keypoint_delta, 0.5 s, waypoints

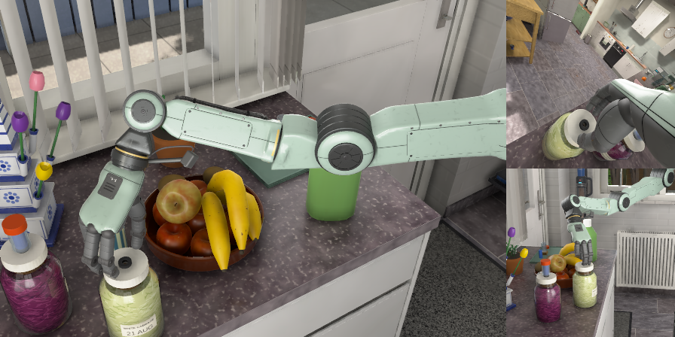R -220 769 703, 0 100 -1, -51 -1 -86, 53, tips 20 20 149, 31 93 150, 8 92 150, -13 48 80. Base. Camera 993, 1 63 78, 100 -2 0

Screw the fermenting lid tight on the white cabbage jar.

R500510500500501501500501501t500500500i500500500m500500500r500501499 B500500500
